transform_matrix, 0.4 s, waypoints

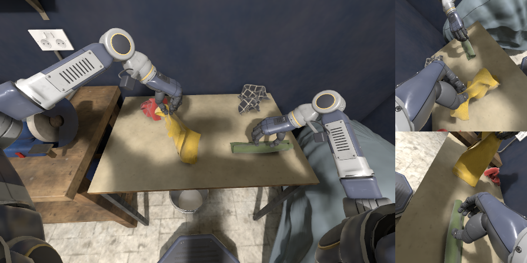R 455 -287 900, -1 0 -100, 25 97 0, 40, tips 15 19 125, 21 74 125, 4 74 125, -12 75 122, -28 77 109. L 515 63 1033, -1 5 -100, -8 100 5, 0, tips 14 -30 124, 18 -44 123, 3 -46 125, -13 -47 121, -27 -49 109. Base. Head -3 50. Camera 111 -5 1404, 64 -3 -77, -5 -100 0
right matrix: -0.968 0.249 -0.006 0.455 0.249 0.968 0.003 -0.287 0.006 0.001 -1.000 0.900; gripper: 0.040; thumb: 0.015 0.019 0.125; index: 0.021 0.074 0.125; middle: 0.004 0.074 0.125; ring: -0.012 0.075 0.122; little: -0.028 0.077 0.109
left matrix: -0.996 -0.084 -0.006 0.515 -0.084 0.995 0.047 0.063 0.002 0.047 -0.999 1.033; gripper: 0.000; thumb: 0.014 -0.030 0.124; index: 0.018 -0.044 0.123; middle: 0.003 -0.046 0.125; ring: -0.013 -0.047 0.121; little: -0.027 -0.049 0.109
base: 0.000 0.000 0.000
head: -0.054 0.871

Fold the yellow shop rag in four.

right matrix: -0.970 0.241 0.000 0.455 0.241 0.970 -0.002 -0.287 0.000 -0.002 -1.000 0.901; thumb: 0.015 0.019 0.124; little: -0.027 0.077 0.109
left matrix: -0.977 -0.214 -0.003 0.505 -0.214 0.977 -0.002 0.064 0.004 -0.001 -1.000 1.079; gripper: 0.001; thumb: 0.017 -0.050 0.118; index: 0.019 -0.036 0.120; middle: 0.004 -0.041 0.123; little: -0.027 -0.050 0.109
head: -0.065 0.870
